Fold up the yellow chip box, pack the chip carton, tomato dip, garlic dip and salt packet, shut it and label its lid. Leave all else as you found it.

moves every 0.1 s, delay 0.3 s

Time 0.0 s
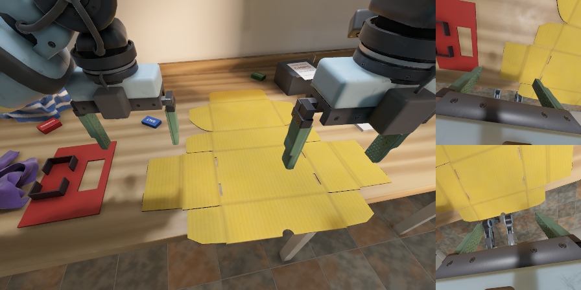C546 R538550290500600500600500508110e606531287 L465560309500600500600500509110e402539280 E495546

hold
R500498500 L500498500
R500494500e500493498 L500494500e500493499
R500488500e501487497 L500488499e500487498
R500483499e500483497 L500482499e501483497
R500479499e500480497 L500478500e502480497
R500474500501500500500e499476496 L500474501501500500500e502476497
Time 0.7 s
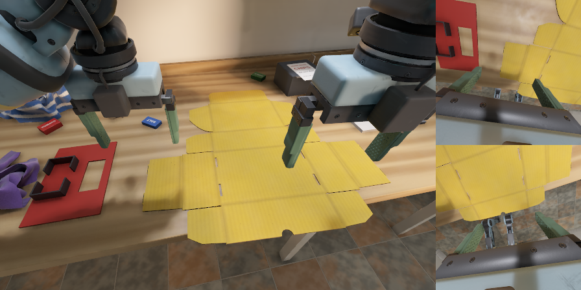C546 R538550291500600500600500508110e606532287 L465560309500600500600500509110e402539280 E495546

R500475500e499477497 L500476500e502477497
R500479500e500479497 L500479500e501479497
R500479501e500479497 L500479500e501478497
R500478500e500478497 L500478500e501478497
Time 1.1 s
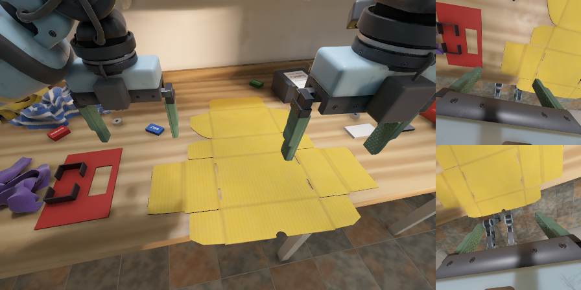C546 R538548293500600501600500508110e606531288 L465558312500600501600500509110e403539282 E495546

R500478500e500478497 L500478500e502478497
R500477500e500477497 L500477500e502477497
R500477500e500477497 L500477500e502477497
R500479500e500478496 L500478500e501477496
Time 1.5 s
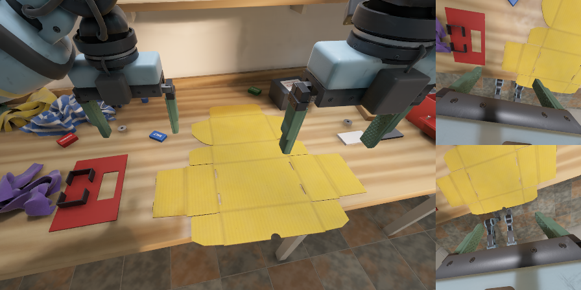C546 R538548295500600501600500508110e605531290 L465558314500600501600500509110e403539283 E495546

R500478500e500477496 L500477500e501476496
R500477500e500477496 L500477500e501476496
R500479499e500479496 L500479500e501477496
R500480499e499481496 L500481500e501479496
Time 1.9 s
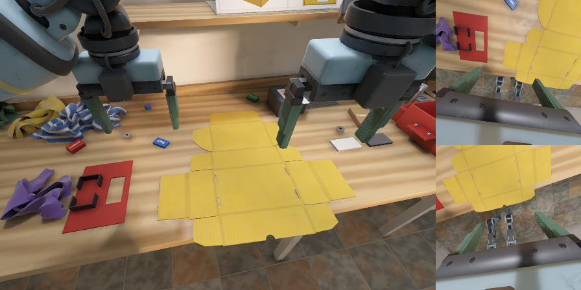C546 R537548299500600501600500508110e605531291 L464558317500600501600500509110e403539284 E495546

R500481500e499481496 L500481500e502479495
R500480501e500480495 L500480500e502477494
R500482501e500479494 L500482500e501477493
R500487500e501482493 L500488500e501480493
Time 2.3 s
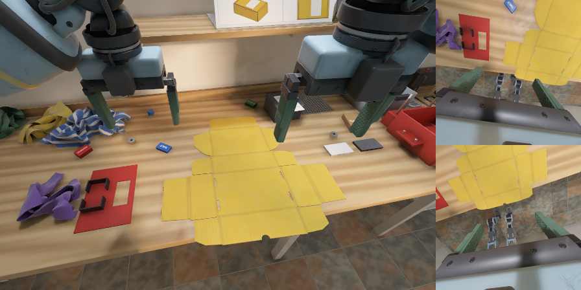C546 R537549302500600501600500508110e604532293 L464559321500600501600500509110e404539286 E495546

R500494500e501490495 L500495501e501488495
R500499501499500500500 L500500501499500500500
R500502501
hold
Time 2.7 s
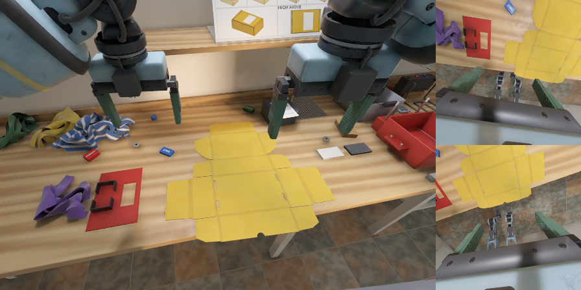C546 R536553308500600501600500508110e604534296 L464563326500600501600500509110e404540289 E495546

hold
hold
hold
B503496500
